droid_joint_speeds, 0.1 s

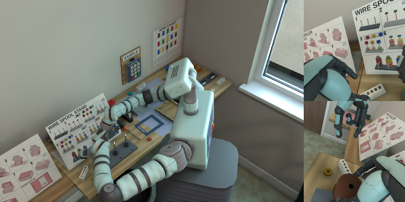R joints 61 24 -49 94 75 -77 56, 487 76 129, -20 24 -95, 77 64 0, 31, tips 13 9 104, 13 66 105, 5 38 53. L joints 75 74 -73 123 67 -69 115, 509 182 176, 5 -30 -95, -99 -17 0, 24, tips 12 -14 105, 13 -65 106, 5 -36 62. Torso joints 243. Base. Camera -47 1045 1441, 19 -72 -67, -97 -25 0

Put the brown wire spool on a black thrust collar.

[-0.23, -0.09, -0.08, -0.21, -0.26, 0.32, -0.30, 0.81, 0.000, 0.000, 0.000, 0.000, 0.000, 0.000, 0.000, 0.000, 0.000, 0.00, 0.00, 0.00, 0.00, 0.00, 0.00, 0.00, 0.70, 0.000, 0.000, 0.000, 0.000, 0.000, 0.000, 0.000, 0.000, 0.000, 0.000, 0.000, 0.000, 0.00]
